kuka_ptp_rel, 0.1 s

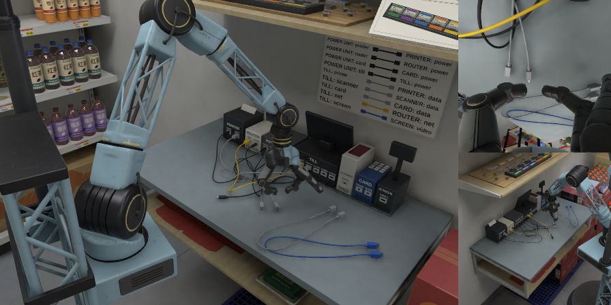R joints -40 33 -41 115 19 42 12, 634 37 65, -2 -14 -99, 92 -39 4, 26, tips 0 -26 158, 30 124 157, 0 23 160, -30 125 157. Torso joints 457. Base. Camera -126 -818 851, 47 73 -49, 85 -53 2

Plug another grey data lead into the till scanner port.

PTP_REL {A1 -0.23, A2 1.01, A3 -0.65, A4 -0.48, A5 0.62, A6 1.50, A7 2.89}
GRIP(25.8)
